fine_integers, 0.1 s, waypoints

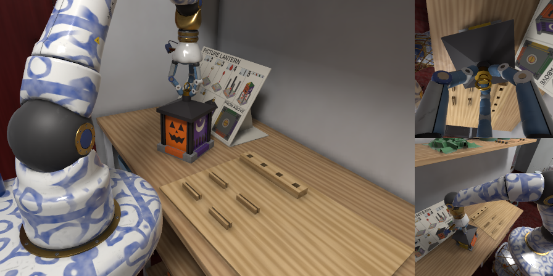R 465 317 207, 0 0 -100, 95 -31 0, 20, tips 0 -19 146, 16 8 146, -13 11 146. Base. Camera 36 -435 496, 50 73 -46, 84 -54 5
46549,31680,20733,25372,18504,-103,2030,0,-1871,14645,1646,755,14591,-1345,1142,14640,0,0,0

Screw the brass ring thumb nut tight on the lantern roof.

46540,31740,20700,24265,20093,17,557,0,-159,13831,-577,-93,13293,229,-1056,13228,19,16,11
